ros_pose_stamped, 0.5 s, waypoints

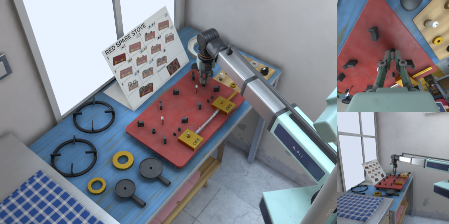R 737 300 83, 0 0 -100, 0 -100 0, 11. Base. Camera -433 630 1241, 65 -9 -75, -14 -99 0
pose: {position: {x: 0.7371, y: 0.2997, z: 0.0828}, orientation: {x: 1.000, y: 0.000, z: 0.001, w: 0.000}}
gripper: {position: 0.0111}
base: {forward: 0.0000, left: 0.0000, turn_left: 0.000}

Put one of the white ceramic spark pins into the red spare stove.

pose: {position: {x: 0.7372, y: 0.2997, z: 0.0816}, orientation: {x: 1.000, y: 0.000, z: -0.003, w: 0.000}}
gripper: {position: 0.0243}
base: {forward: -0.0002, left: 0.0001, turn_left: 0.000}
